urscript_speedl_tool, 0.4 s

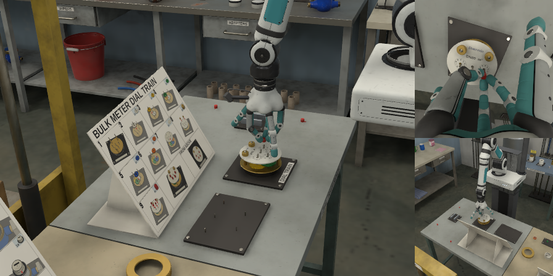R 129 756 1408, 0 100 0, 88 0 48, 8, tips 0 -12 147, 103 -34 138, 8 9 147, -7 9 147, -95 -31 142. Base. Camera 852, -2 47 88, 100 4 0

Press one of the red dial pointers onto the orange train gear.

speedl(in_tool([0.001, 0.001, 0.013, 0.00, 0.00, 0.07]), a=5)
rq_move(255)
set_thumb([0.000, 0.000, 0.000])
set_index([0.000, 0.000, 0.000])
set_middle([0.000, 0.000, 0.000])
set_ring([0.000, 0.000, 0.000])
set_little([0.000, 0.000, 0.000])
set_base([0.000, 0.000, 0.000])
